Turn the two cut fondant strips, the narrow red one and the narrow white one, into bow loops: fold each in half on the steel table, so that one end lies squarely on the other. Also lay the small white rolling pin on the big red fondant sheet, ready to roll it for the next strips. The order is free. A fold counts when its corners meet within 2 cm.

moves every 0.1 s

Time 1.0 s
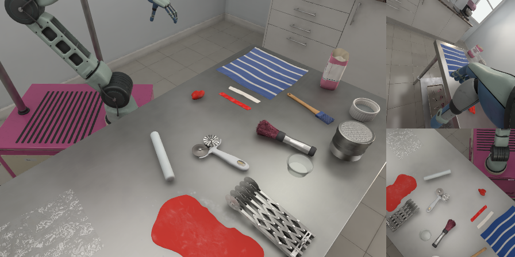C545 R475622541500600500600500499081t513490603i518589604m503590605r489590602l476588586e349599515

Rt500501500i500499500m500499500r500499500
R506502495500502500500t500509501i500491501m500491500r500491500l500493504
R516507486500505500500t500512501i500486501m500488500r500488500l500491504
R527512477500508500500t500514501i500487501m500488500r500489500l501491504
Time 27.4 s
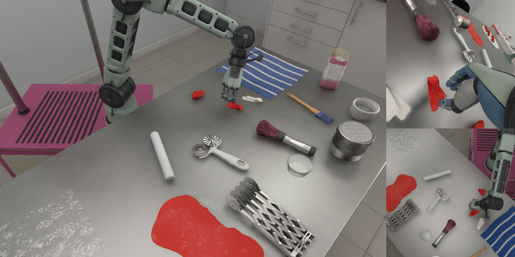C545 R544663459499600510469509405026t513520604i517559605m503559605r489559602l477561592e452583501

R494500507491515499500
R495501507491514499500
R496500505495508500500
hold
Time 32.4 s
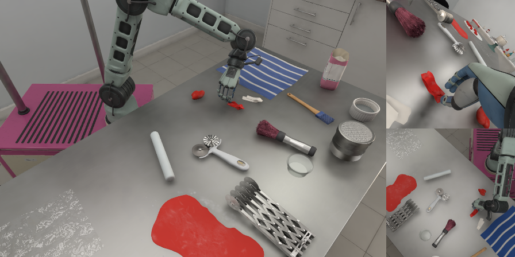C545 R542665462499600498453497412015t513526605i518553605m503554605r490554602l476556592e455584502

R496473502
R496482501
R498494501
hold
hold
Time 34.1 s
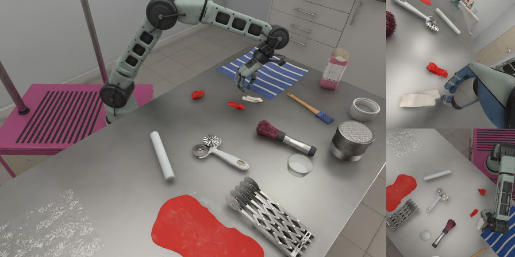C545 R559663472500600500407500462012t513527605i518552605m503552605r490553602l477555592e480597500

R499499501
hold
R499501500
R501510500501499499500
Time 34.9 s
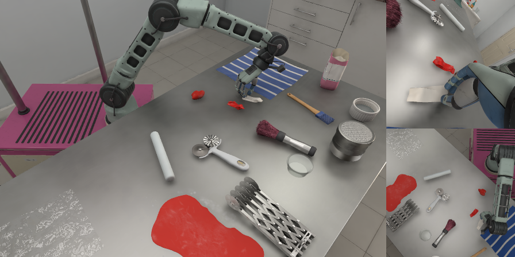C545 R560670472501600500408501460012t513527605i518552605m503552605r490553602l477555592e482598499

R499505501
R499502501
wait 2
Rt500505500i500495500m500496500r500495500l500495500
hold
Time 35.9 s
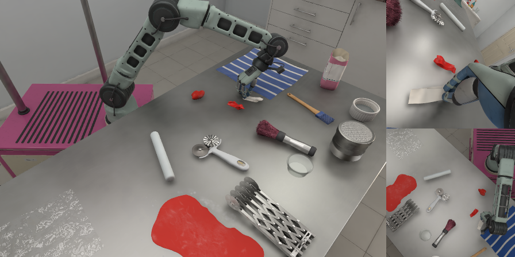C545 R559671472501600500408501461000t512533605i518546607m503544605r489545602l477545592e482598499

Rt500506500i500500499m500495500r500495500l500494499
Rt500507499i500500499m500495500r500495500
Rt500507498i500493498m500499499l500498500
Rt501513496i499490496m500497498
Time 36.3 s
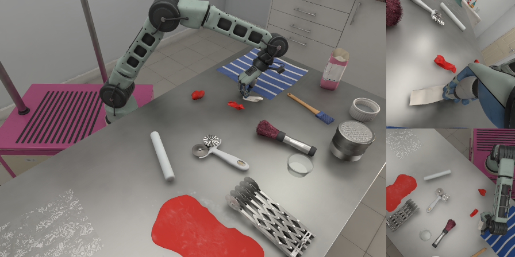C545 R560671472501600500408501460000t513536606i518543606m503541606r489539602l477540591e482598499

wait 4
Ri500492497
hold
R499501500
R499499500
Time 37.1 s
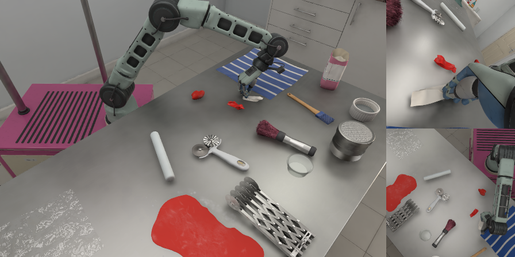C545 R560671472501600500408501460000t512537605i519542605m503540605r489538602l477540592e482598499

R498498500
R498498501
R499498501
hold
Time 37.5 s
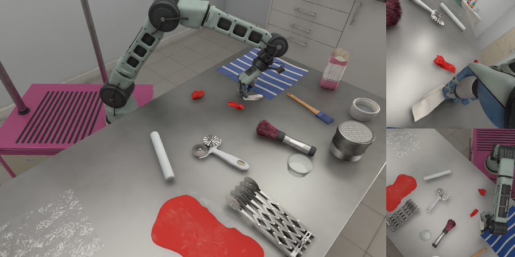C545 R560671472501600500408501460000t511538605i519541605m503541605r489538602l477540592e482598499

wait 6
Rt502509497i499494498m501498499r500501500l500501500
Rt502501499i500501500m500503500r500506500l499505501
Rt501489501i499509501m500508501r500510500l499511501
Rt502491500i500513501m500509500r500511500l500512500
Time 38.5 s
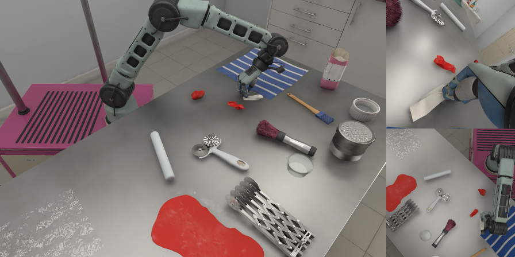C545 R560671472501600500408501460000t511535605i518542605m503544606r489543602l476545592e482598499

Rt502490500i500511501m501509500r500506499
Rt501494499i499507499r500507500l501505499
Ri499503499l501504500
hold
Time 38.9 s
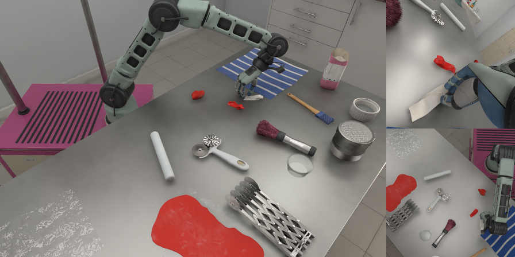C545 R560671472501600500408501460015t513526605i517553606m504553606r489553602l477554592e482598499

hold
hold
R499497500
R499495500
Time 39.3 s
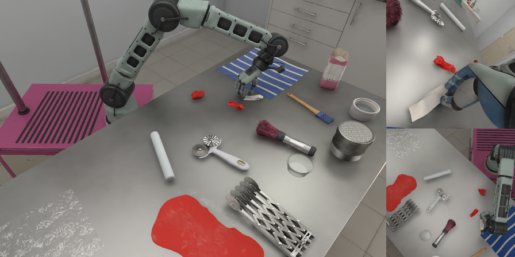C545 R560670472501600500408501460016t513525604i517553605m504553606r489554602l477556592e482598499

R499492501
R499486501
R497478501
R493469502
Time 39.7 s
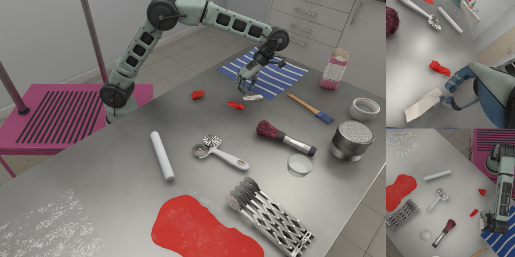C545 R559663472501600500408501460016t513525604i517553605m504553606r489554602l477556592e480597500

R491471502
R495485501
R498496500
hold
hold
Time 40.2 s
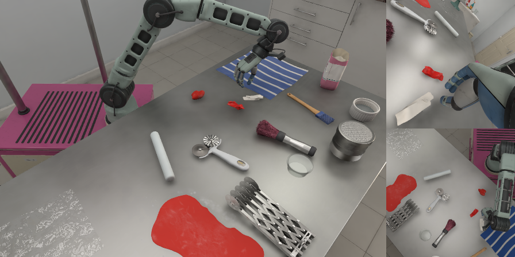C545 R557657473501600500408501460016t513525604i517553605m504553606r489554602l477556592e477595501

R501501500499494502500
R503504500497488504500
R504505500496486504500
R504504499496485504500
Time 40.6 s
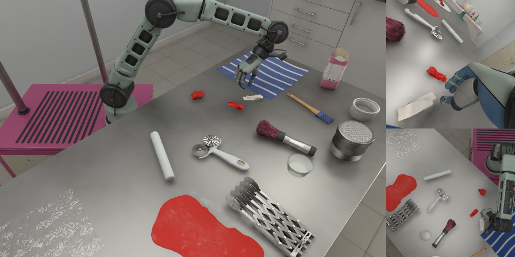C545 R558659472497600497415495448016t513525604i517553605m504553606r489554602l477556592e478596502

R504504499496486505500
R504505500496486505500
R503505500496486504500e500500500
R503504499496486504500
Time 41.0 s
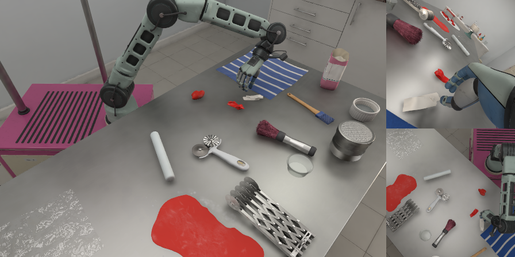C545 R560661472491599489429486431016t513525604i517553605m504553606r489554602l477556592e479596503

R503504498497486504500
R503504500497487504500
R502502500498492502500
R500500500499497501500
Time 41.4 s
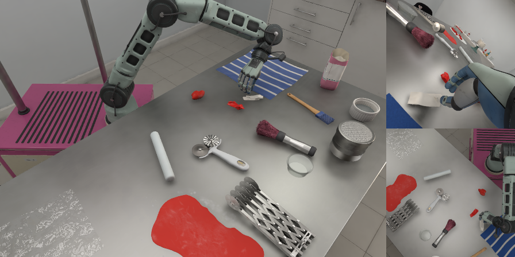C545 R562663471488598483443480420016t513525604i517553605m504553606r489554602l477556592e479596504

hold
hold
R505500502500507500500t500504500i500495500m500495500r500496500l500496500
R510502503499514500500t500505500m500494500r500495500l500495500
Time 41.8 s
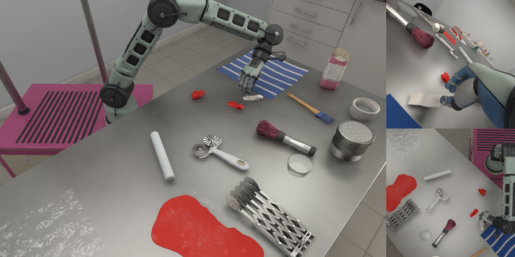C545 R563663471487598484440479422014t513526604i517552606m504552606r489553602l477555592e481597504

R512505503498517501500t500505500i500494500m500494499r500495500l500495500
R511505503498517501500t499505500i500494500m500494499r500495500l500495500
R507506501499514501500t499504500i500494500m500494500r500495500l500495500
R502507500500510501500t500505500i500495499r500495500l500494500
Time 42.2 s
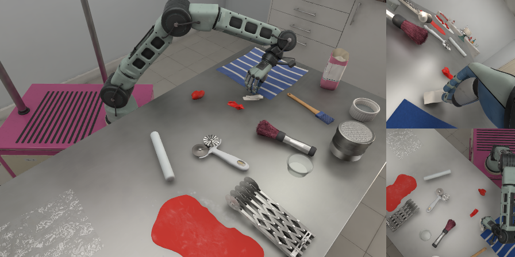C545 R567666472482597485424476439000t512532605i517545606m504544605r489547602l477548592e492605503

R499508500500506501500t500505500r500496500
R499508500t501505499i500496499m500499499r500497500
R499506500t502514494i499491497m500496498
R499505501t501506498i500495499m500498499
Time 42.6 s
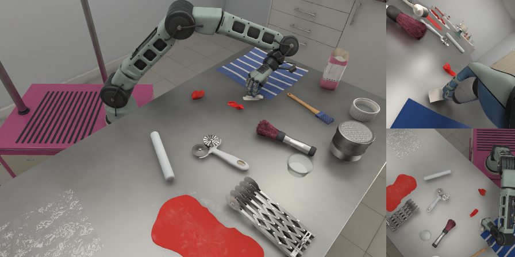C545 R567670472480597486421476444000t513536604i518543606m504542605r489542602l477544592e494607503

R499503501t501508497i499492497m500497499r500496500l500496500
Rt503519491i499487494m500494497
Rt504528484i498481491m501491495
Rt505528484
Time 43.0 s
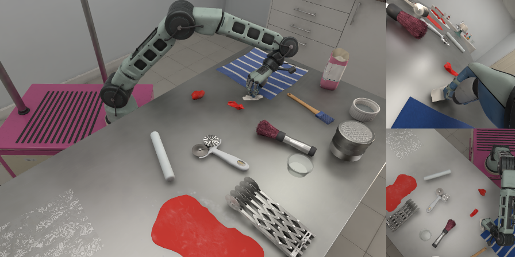C545 R567671472480597486421476444000t511537603i516541605m504541605r489539602l477540592e494607503

hold
hold
hold
Rt505526485i498484492
Rt504518490i499492496m498495496r500503500l499503500
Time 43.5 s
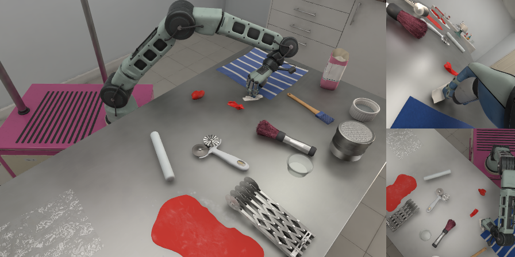C545 R567671472480597486421476443000t512538603i518540605m506541605r489538602l477540592e494607503

Rt502501498i500503500m498504499r499511500l498512501
Rt501487501i500512500m498512500r500514501l500514500
Rt501485502i500512500r500514501l501511500
Rt500484503i500511501m499509501r501507500l501506499
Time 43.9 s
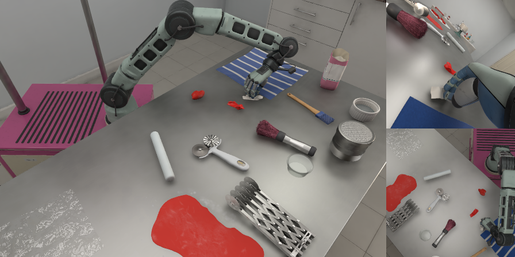C545 R567671472480597486421476444005t513533602i518551605m504551605r489552603l476553592e494607503

Rt500486502i500505500r500504499l501504499
Rt500486502r500501499
Rt500486502l500502500
Rt500486503
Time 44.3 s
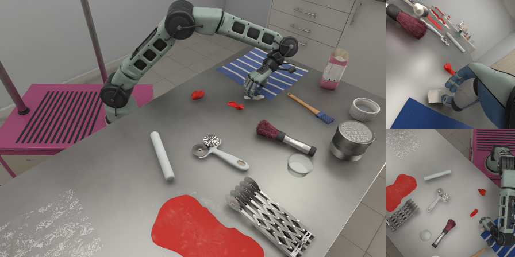C545 R567670472480597486421476444015t513527603i518555605m503555605r489555602l477557591e494607503

Rt500486503
hold
Rt500486502
hold
Rt500486502
R499502501t500486502
Rt500485502
hold
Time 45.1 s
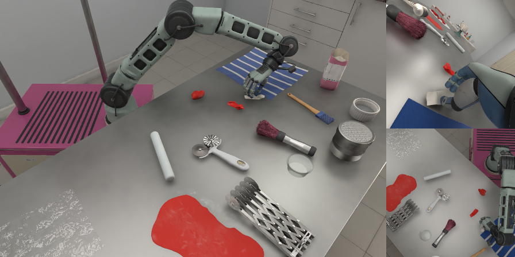C545 R567670472480597486421476444019t513524604i518555605m503555605r489555602l477557592e494607503

R500502501
hold
R499502501500500499500
R498502500503500495500
R497503500507500490500
R497504499509500488500
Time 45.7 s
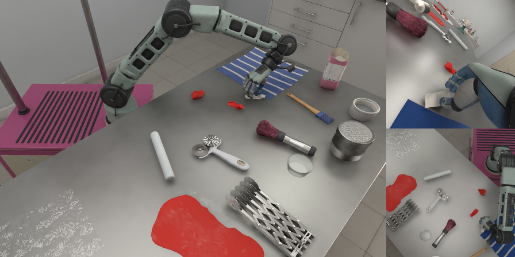C545 R567670471488599491419485443021t513522605i518556605m503555605r489555602l477557592e490604502

R498504500509499488500
R499504500506499492500
R499503501t500491501
Rt500495501
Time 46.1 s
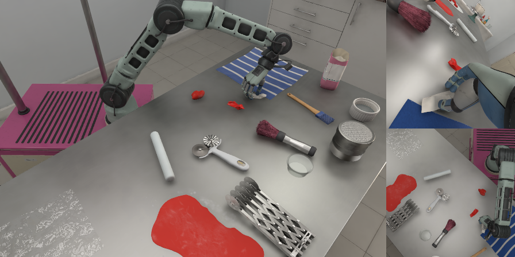C545 R567671471500600500419500442026t513517605i518556605m503555605r489555602l477557592e485600500

R499503501500500500500t499496501
Rt499498501
Rt499499500
Rt499500500
R500499501t499501500
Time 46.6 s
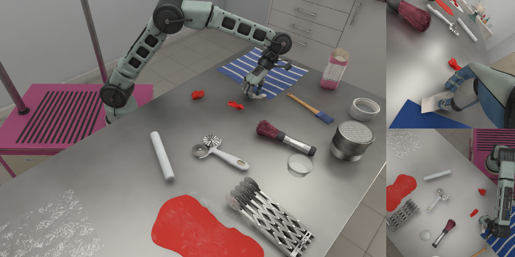C545 R567671471501600500419501442025t513518606i518556605m503555605r489555602l477557592e485600500

R500494501t499502500
R499487501t500503499e498499497
R497478501t500504499
R490471502t501504499
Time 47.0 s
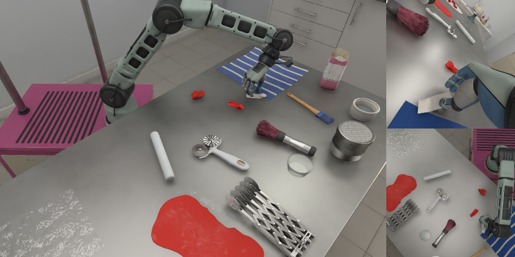C545 R567666471500600500419500442022t512521605i518556605m503555605r489555602l477557592e484600499

R483469504
R486478503
hold
hold
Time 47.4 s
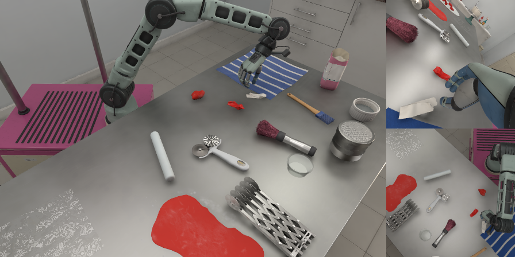C545 R562657472500600500419500442020t513523605i518556605m503555605r489555602l477557592e479596501

hold
R500503500498496503500
R501508500495492506500
R502510501494491507500
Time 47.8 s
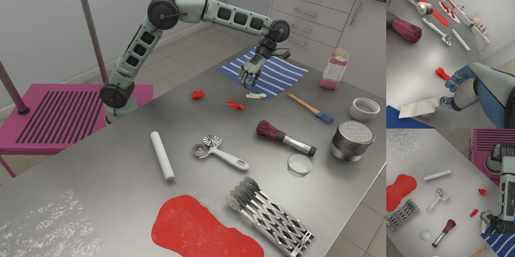C545 R563660472494600495424492436019t513523605i518556605m503555605r489555602l477557592e480597501

R502509501494491506500
R501510502494491506500
R501509501494492506500
R500505500496495504500
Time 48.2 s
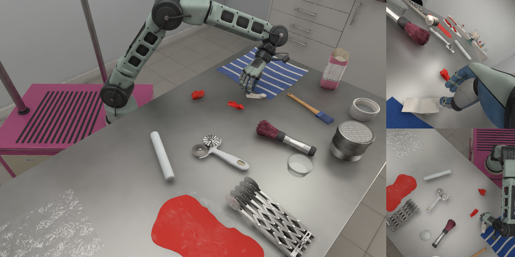C545 R563664472486598485434480428019t513523605i518556605m503555605r489555602l477557592e483598504

R499501501
R499499501
hold
R500499501500499500500
R502499502503493499500
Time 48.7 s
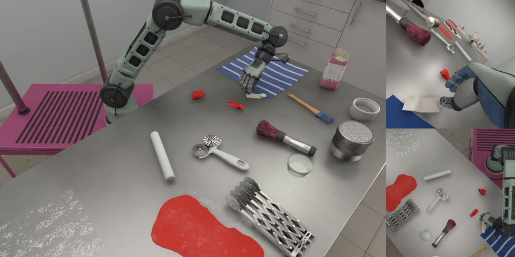C545 R563664472486598485435479427019t513523605i518556605m503555605r489555602l477557592e483599504

R504499504506487497500
R504499504507485497500
R504499504507485497500
R505499504507485497500
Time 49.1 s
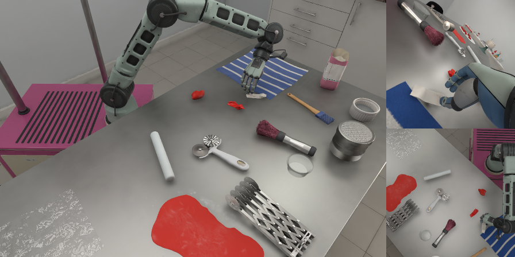C545 R566665474492599492451489413019t513523605i518556605m503555605r489555602l477557592e478595503

R505499504507484497500
R505499504507484497500
R504499504507484497500
R505499504508484497500e487494492
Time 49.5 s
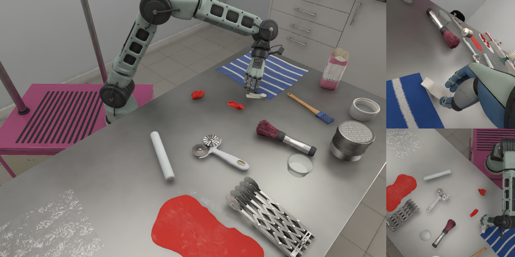C545 R569665476497600502473501404019t513523605i518556605m503555605r489555602l477557592e472592502

R505500505508484497500
R505499503507485496500
R505499504506486497500
R501504502504491498500
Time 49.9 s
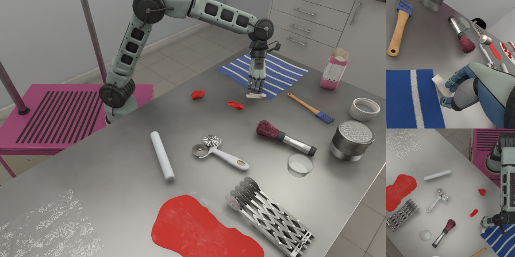C545 R571665478500599512497512401019t513523605i518556605m503555605r489555602l477557592e468590500

R497506500502497499500
R495504499
R493502498
R493501498
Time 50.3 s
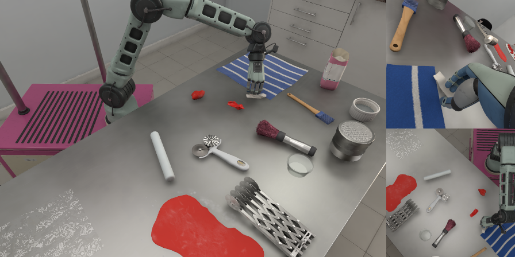C545 R570668477500599514499514401019t513523605i518556605m503555605r489555602l477557592e466589499

R495502499
R496503499
R496503499
R496503499
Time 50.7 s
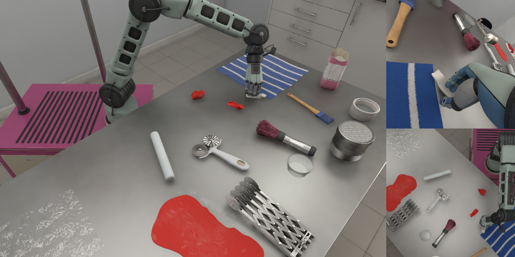C545 R568670477500599514499514401019t513523605i518556605m503555605r489555602l477557592e465589499

R497503500
R498502500
R499502501
R499502501
R498502501m500502501
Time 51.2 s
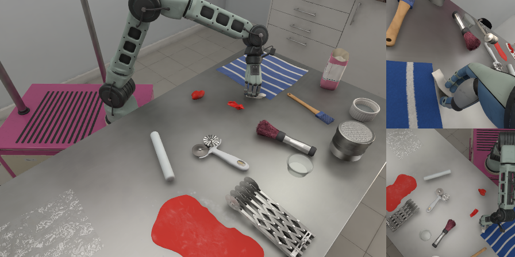C545 R568670476500599513499513401019t513523605i518555605m503554605r489555602l477557592e465589499

R497502500
R495502498i499500501m500503501
R491502495i499501501
R489501494
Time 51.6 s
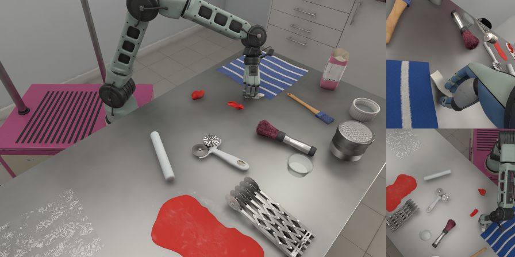C545 R566670475500599514499514401017t513523605i517552605m503553604r489555602l477557592e464588499

R489501493m500505502
R489501494i500504501
R493501496i500505501
R497501499m500505502
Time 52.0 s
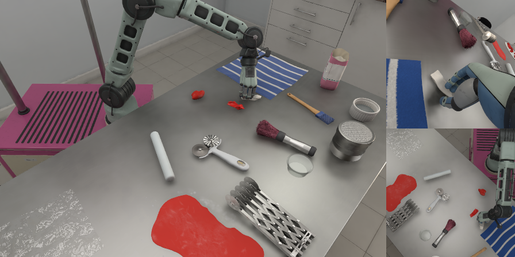C545 R563670473500599514499514401018t513523605i517553605m503554605r489555602l477557592e461587499

R498497500
R498492500i500505500
R498484500498503500500i500502500
R496477501496506500500i500499500m500499500
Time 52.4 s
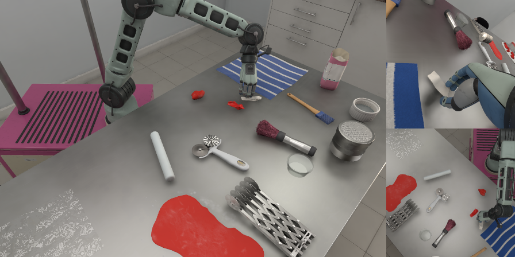C545 R562666472501599512496512401022t513523605i518558606m503559606r489555602l477557592e460586500

R494472502495508500500i500497500m500497499
R493472502494509500500m500497499
R495482501496507500500
hold
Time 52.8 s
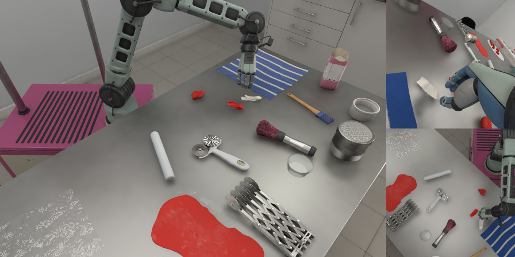C545 R560657473501600505485506401019t513523605i517555606m503556606r489555602l477557592e458585502

hold
hold
R498499500499492500500
R498501499499484500500
R498501499500482500500
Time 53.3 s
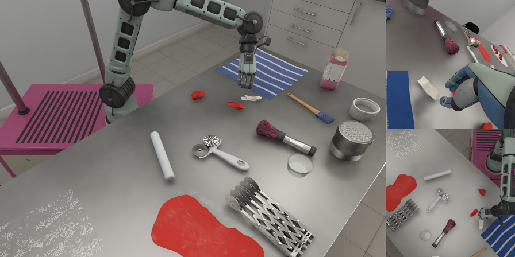C545 R560657472501600505497505400019t513523605i517555606m503556605r489555602l477557592e456585503

R498502499500482500500
R498501499499481499500
R498501499499481499500
R498501500500482499500
